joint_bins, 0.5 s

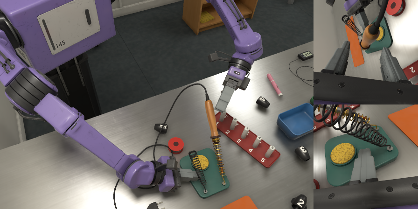R joints 98 1 21 61 -97 35 -151, 694 5 32, 53 73 -44, 81 -58 1, 0. L joints 100 50 66 76 -8 -58 35, 630 178 168, 22 -79 -57, -29 50 -82, 58. Torso joints 774. Base. Camera 864 -315 822, -45 43 -78, 69 72 -1

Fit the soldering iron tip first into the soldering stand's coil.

128 128 128 129 128 128 127 0 116 108 128 118 129 145 119 146 128 128 128 128
